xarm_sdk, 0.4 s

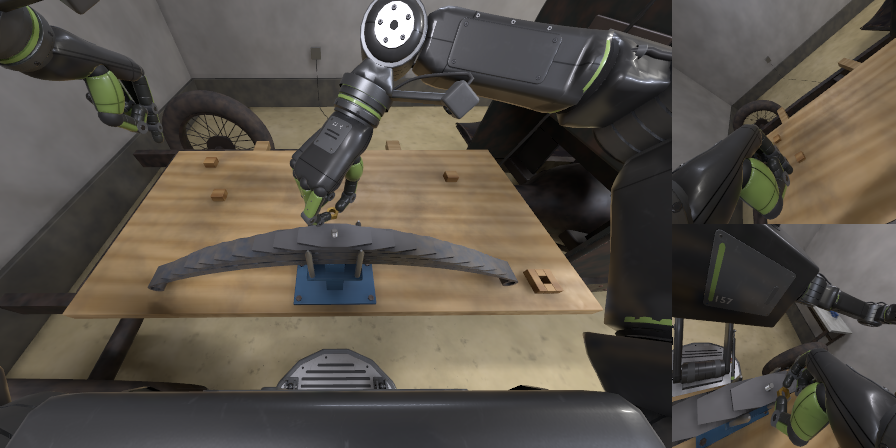R 316 7 205, -3 3 -100, -71 71 4, 5, tips 18 32 107, 18 60 107, 6 44 64, -10 42 57, -22 41 52. L 414 277 280, 0 0 -100, -100 -1 0, 0, tips 21 -44 80, 17 -48 124, 6 -44 74, -10 -40 66, -23 -38 60. Base. Head 0 52. Camera 97 1 467, 61 0 -79, 0 -100 0
right.set_servo_cartesian([316.2, 7.5, 205.2, 177.7, -0.3, -134.9])
right.set_gripper_position(46)
right.move_thumb(18.3, 31.8, 106.9)
right.move_index(18.3, 59.6, 107.3)
right.move_middle(6.4, 44.2, 64.4)
right.move_ring(-10.4, 42.5, 57.3)
right.move_little(-21.7, 41.2, 52.4)
left.set_servo_cartesian([414.4, 277.1, 280.0, -179.8, -0.1, -89.5])
left.set_gripper_position(0)
left.move_thumb(20.9, -44.1, 80.2)
left.move_index(17.2, -47.5, 124.4)
left.move_middle(6.0, -43.7, 74.3)
left.move_ring(-10.1, -39.9, 66.3)
left.move_little(-22.6, -38.3, 60.2)
base.move(0.0, 0.0, 0.0)
head.move(-0.2, 52.0)

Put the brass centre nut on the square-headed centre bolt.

right.set_servo_cartesian([308.0, 5.5, 203.6, 178.2, -2.6, -134.5])
right.set_gripper_position(0)
right.move_thumb(17.7, 33.8, 105.6)
right.move_index(19.0, 54.9, 105.5)
right.move_middle(6.4, 44.4, 65.0)
right.move_ring(-10.5, 42.7, 57.1)
right.move_little(-21.1, 40.4, 52.2)
left.set_servo_cartesian([414.5, 277.1, 280.0, -179.9, -0.1, -89.5])
left.move_thumb(20.8, -44.0, 80.1)
left.move_index(17.1, -48.1, 124.2)
left.move_middle(5.9, -43.4, 74.9)
left.move_ring(-10.2, -39.9, 66.2)
left.move_little(-22.4, -38.2, 60.5)
